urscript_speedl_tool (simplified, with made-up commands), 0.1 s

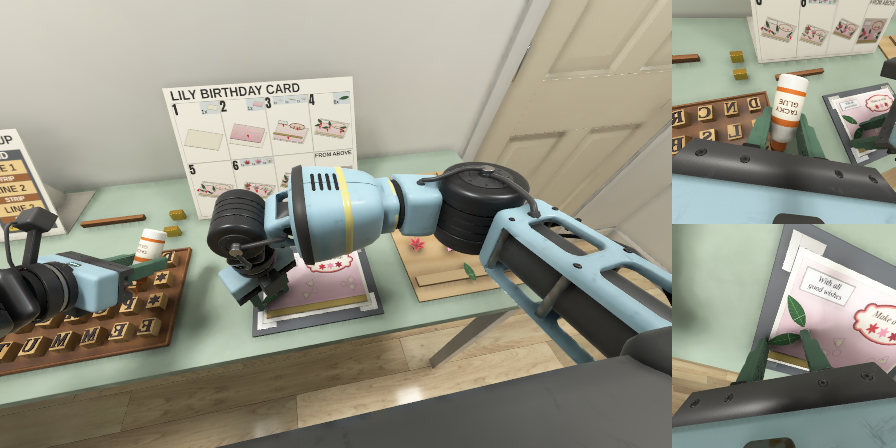R -125 458 216, 1 100 0, 73 -1 68, 45. L -322 369 235, 20 66 72, 96 0 -26, 33. Base. Head -10 49. Camera 478, 0 76 66, 100 0 0

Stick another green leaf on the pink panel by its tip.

right: speedl(in_tool([0.000, 0.000, 0.000, 0.00, 0.00, 0.00]), a=5)
right: rq_move(156)
left: speedl(in_tool([0.000, 0.000, 0.000, 0.00, 0.00, 0.00]), a=5)
left: rq_move(201)
set_base([0.000, 0.000, 0.00])
set_head([0.00, 0.00])
